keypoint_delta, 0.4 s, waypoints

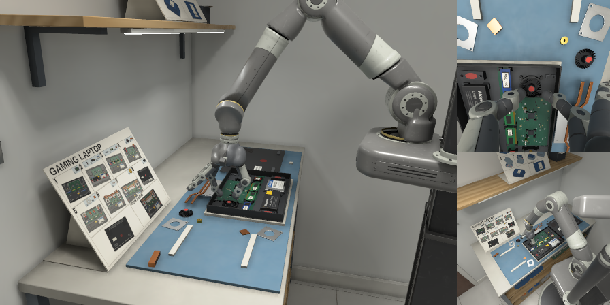R 8 517 1126, -1 100 -1, -96 -1 26, 31, tips 0 -28 176, 30 122 159, 0 26 178, -30 124 157. Base. Camera 593, 1 32 95, 100 -2 0

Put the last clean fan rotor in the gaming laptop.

R447491486493499476511500526t500499500i500504496m500502500r500500500 B500500500
